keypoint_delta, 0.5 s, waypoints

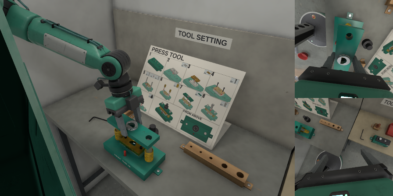R 284 255 122, 7 91 42, 99 0 -15, 110. L -51 422 456, 18 97 -15, 66 -1 75, 56. Base. Camera 555, 0 56 83, 100 0 0

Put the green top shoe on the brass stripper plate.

R500500500500500499500500499 L500505500490500488510500510 B500500500
